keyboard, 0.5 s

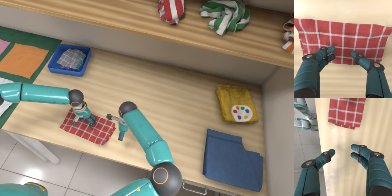R -63 927 394, -13 99 6, 19 -4 98, 39, tips 0 -29 146, 12 28 147, -12 27 146. L -265 1006 476, 2 100 -1, -94 2 35, 39, tips 0 28 146, 12 -27 147, -12 -27 147. Base. Camera 1842, 5 84 53, 100 -6 0

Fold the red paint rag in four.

L> f13 s1
